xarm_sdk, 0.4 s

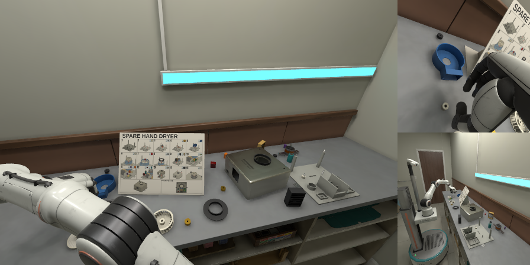R 594 484 73, 2 -4 -100, 80 -59 4, 13, tips 24 42 155, 25 91 157, 9 62 106, -14 58 94, -31 56 85. Base. Camera 30 138 648, 86 -21 -47, -24 -97 0
arm.set_servo_cartesian([593.6, 483.6, 73.2, 177.7, 1.4, 53.5])
arm.set_gripper_position(84)
arm.move_thumb(24.4, 41.9, 154.9)
arm.move_index(24.7, 91.2, 156.9)
arm.move_middle(8.7, 61.9, 105.7)
arm.move_ring(-13.8, 57.5, 93.6)
arm.move_little(-30.5, 55.6, 84.9)
base.move(0.0, 0.0, 0.0)

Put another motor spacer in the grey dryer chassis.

arm.set_servo_cartesian([594.5, 493.4, 28.4, 177.7, 0.4, 53.9])
arm.set_gripper_position(83)
arm.move_index(24.7, 90.9, 156.8)
arm.move_middle(8.7, 62.1, 106.0)
arm.move_ring(-13.8, 57.5, 93.0)
arm.move_little(-30.1, 55.8, 84.6)
base.move(-0.1, 0.1, 0.0)
